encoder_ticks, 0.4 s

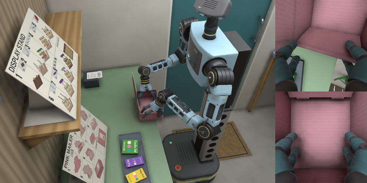R joints -8 16 -15 102 40 -82 16, 360 -106 844, 0 46 -89, 100 0 0, 96, tips 19 -56 131, 19 56 131, -19 57 130, -19 -57 131. L joints 8 27 -56 117 8 -78 69, 363 49 893, 35 -19 -92, -93 -16 -32, 96, tips 20 56 131, 19 -56 131, -19 -56 131, -19 56 131. Torso joints 844. Base. Camera 568 1006 2068, -9 -70 -70, -99 15 -2
1959,2228,1876,3211,2500,1118,2225,96,19,-56,131,19,56,131,-19,57,130,-19,-57,131,2138,2358,1407,3381,2145,1156,2828,96,20,56,131,19,-56,131,-19,-56,131,-19,56,131,844,0,0,2048

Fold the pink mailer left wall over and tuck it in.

1955,2226,1877,3190,2505,1138,2207,96,19,-57,131,19,56,131,-19,45,133,-19,-48,134,2136,2249,1294,3279,1841,1031,2925,94,18,54,132,19,-56,131,-19,-56,131,-19,56,131,843,0,0,2048
